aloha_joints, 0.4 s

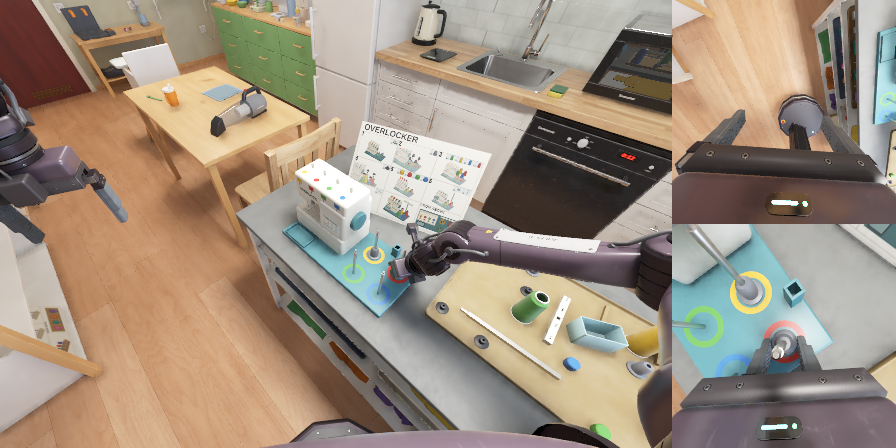R joints 70 53 -105 94 -36 -25 -68, 535 -236 45, 40 7 -91, 16 -99 -1, 36. L joints -23 138 19 97 -73 42 138, 466 384 397, -4 0 -100, 29 -96 -1, 110. Torso joints 820. Base. Head -6 48. Camera 134 -7 729, 66 -6 -75, -10 -100 0
[-0.407, 2.410, 0.336, 1.692, -1.272, 0.739, 2.413, 1.00, 1.216, 0.919, -1.825, 1.644, -0.635, -0.435, -1.187, 0.33, 0.820, 0.000, 0.000, 0.000, -0.096, 0.845]

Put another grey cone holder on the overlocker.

[-0.406, 2.409, 0.336, 1.693, -1.272, 0.738, 2.413, 1.00, 1.268, 0.963, -1.789, 1.720, -0.727, -0.438, -1.145, 0.33, 0.820, 0.000, 0.000, 0.000, -0.096, 0.845]
